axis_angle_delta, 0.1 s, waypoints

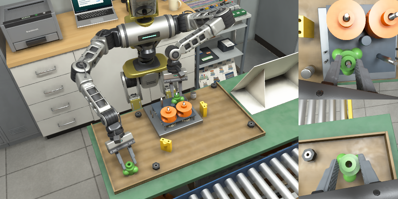R 694 -267 62, 57 15 -81, 24 -97 -1, 39. L 414 41 122, 24 -3 -97, -15 -99 0, 27. Base. Camera 1457 -288 1065, -74 14 -66, 26 96 -9

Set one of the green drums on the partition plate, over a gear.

right position: 0.0 0.0 -0.1; rotation: -0.47 -0.19 -0.86 0.3; gripper: 1.6
left position: 0.0 0.0 0.0; rotation: 0.60 0.72 0.35 0.2; gripper: 3.9
base: 0.0 0.0 0.0
